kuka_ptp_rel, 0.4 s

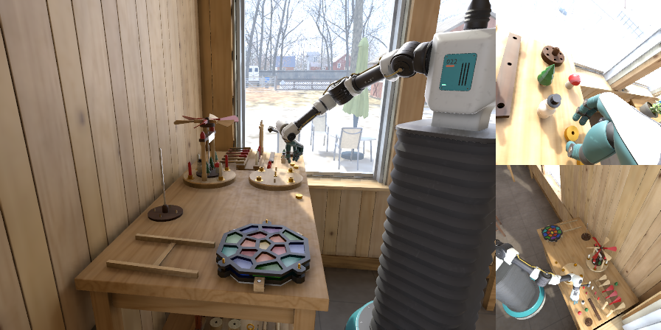R joints -34 67 59 64 -78 145, 0 -744 35, 0 0 -100, -99 -15 0, 35, tips 15 23 124, 23 73 125, 6 73 125, -10 40 66, -22 39 60. Torso joints 461. Base. Camera 1182 373 489, -59 -75 -29, -79 62 0

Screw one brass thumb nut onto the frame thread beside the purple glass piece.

PTP_REL {A1 6.14, A2 -4.11, A3 -4.78, A4 -5.89, A5 -0.92, A6 -3.01}
GRIP(23.5)
SET_thumb({thumb_x 0.2, thumb_y 6.1, thumb_z 0.0})
SET_index({index_x 0.0, index_y -5.5, index_z 1.0})
SET_middle({middle_x 0.0, middle_y -5.5, middle_z 1.0})
